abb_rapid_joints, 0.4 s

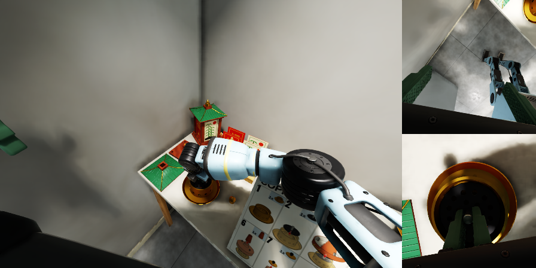R joints 98 -9 -106 68 71 -77 105, 497 89 75, 25 -10 -96, -39 -92 0, 12. L joints 43 114 12 123 132 -108 37, 240 399 466, 0 0 -100, 0 -100 0, 110. Torso joints 478. Base. Camera 148 17 611, 77 16 -62, 20 -98 0
T_ROB_R: MoveAbsJ [98.2,-9.0,-105.6,67.7,71.4,-77.2,105.4], vmax, fine, tool0;
T_ROB_R: g_MoveTo 12.2;
T_ROB_L: MoveAbsJ [43.4,114.5,12.0,123.0,132.3,-107.8,36.6], vmax, fine, tool0;
T_ROB_L: g_MoveTo 110.0;
Set_torso [477.8];
Set_base [0.0,0.0,0.0];

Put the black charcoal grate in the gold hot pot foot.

T_ROB_R: MoveAbsJ [98.1,-9.1,-105.7,67.6,71.4,-77.2,105.4], vmax, fine, tool0;
T_ROB_R: g_MoveTo 29.2;
Set_base [-0.1,0.0,0.0];
